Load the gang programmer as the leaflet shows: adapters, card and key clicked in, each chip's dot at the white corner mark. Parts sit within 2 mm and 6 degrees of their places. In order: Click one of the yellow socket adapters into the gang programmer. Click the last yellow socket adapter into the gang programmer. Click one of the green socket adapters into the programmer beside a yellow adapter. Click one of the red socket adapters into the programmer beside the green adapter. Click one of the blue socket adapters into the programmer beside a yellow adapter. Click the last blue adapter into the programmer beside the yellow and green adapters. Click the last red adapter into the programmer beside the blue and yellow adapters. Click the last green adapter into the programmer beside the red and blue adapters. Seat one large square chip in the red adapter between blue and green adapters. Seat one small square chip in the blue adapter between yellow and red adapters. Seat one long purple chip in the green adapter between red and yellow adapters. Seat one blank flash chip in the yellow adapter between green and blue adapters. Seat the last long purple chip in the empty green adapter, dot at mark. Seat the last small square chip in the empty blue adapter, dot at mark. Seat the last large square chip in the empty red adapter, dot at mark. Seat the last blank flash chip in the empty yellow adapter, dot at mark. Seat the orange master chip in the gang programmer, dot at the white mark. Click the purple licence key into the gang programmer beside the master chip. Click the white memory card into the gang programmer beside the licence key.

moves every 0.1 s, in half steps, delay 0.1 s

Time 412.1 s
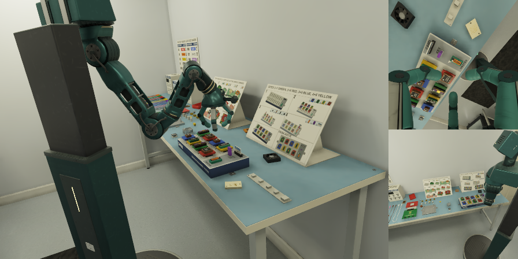C518 R513577487500600500407500462050t500467636i529517637m471517637e454569490

Rt500501500
hold
Rm501500500
hold
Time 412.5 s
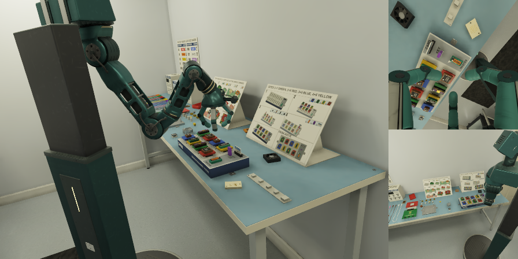C518 R513577487500600500407500462049t500468637i529517636m471517637e454569490

hold
hold
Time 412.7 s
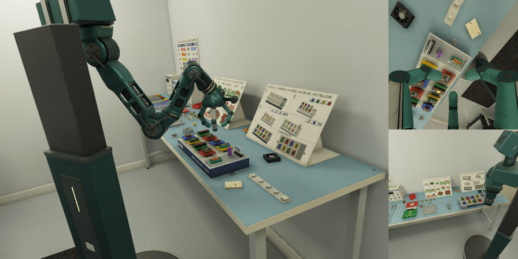C518 R513577487500600500407500462049t500468637i529517636m472516637e454569490

hold
hold
hold
Ri499500500
done
